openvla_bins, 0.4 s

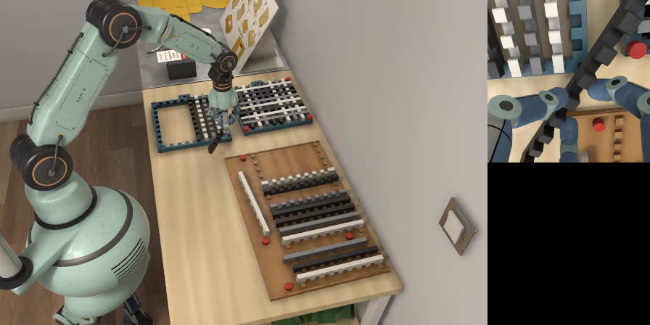R -63 -126 1493, 1 70 72, 93 26 -26, 27, tips 0 -9 145, 23 14 145, -24 14 146. Base. Camera 1073, 0 -69 -72

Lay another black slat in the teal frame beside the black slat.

72 102 155 129 86 86 21 128 128 128 128 128 128 128 128 128 128 128 128
